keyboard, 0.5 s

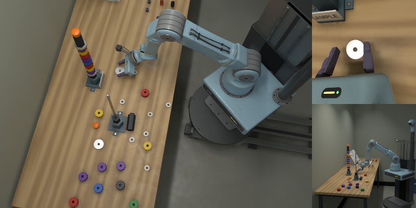R -164 1468 745, -74 67 0, 1 2 100, 56. Base. Camera 2211, 1 94 34, 100 -1 0

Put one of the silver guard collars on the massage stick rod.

> a2 f15
